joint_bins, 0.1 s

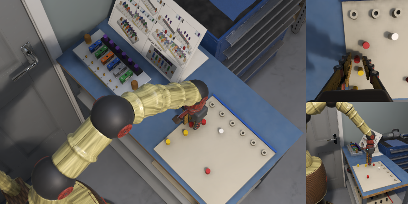R joints -2 24 31 84 0 41 -3, 638 27 41, 0 0 -100, 10 -99 0, 30. Torso joints 250. Camera 185 -400 1658, 22 33 -92, 80 -60 -3

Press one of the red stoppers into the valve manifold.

128 129 128 128 128 127 128 59 128
